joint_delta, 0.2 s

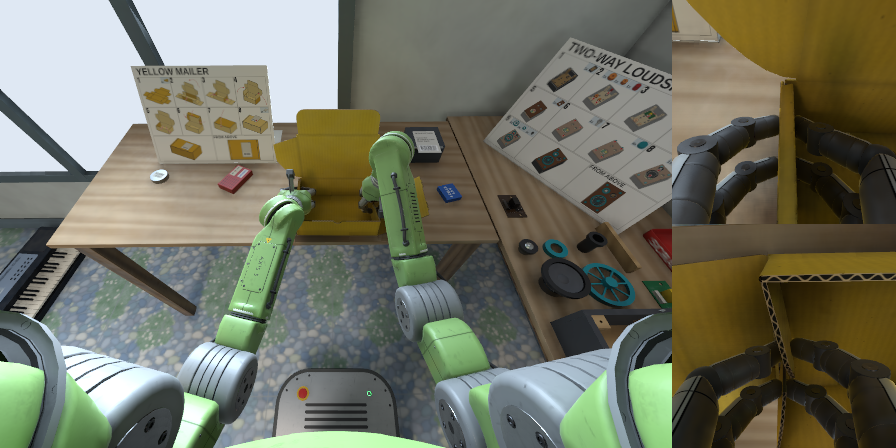R joints -11 3 53 64 47 -134 -31, 588 -111 51, 26 0 -96, -1 100 0, 0, tips 18 -3 144, 18 11 146, -18 6 146, -18 -8 146. L joints -13 -33 80 55 4 -59 122, 631 112 42, 79 -2 -61, -1 -100 1, 2, tips 18 10 143, 18 -9 143, -18 -9 143, -18 9 143. Torso joints 611. Base. Head 0 55. Camera 101 1 648, 57 0 -82, 0 -100 0

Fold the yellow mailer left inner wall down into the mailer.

R500502499498500500499500t500509495i500491497m500484492r500517492 L495506485492481512510498t500492493i500517486m500518486r500478488 T499 B500500500
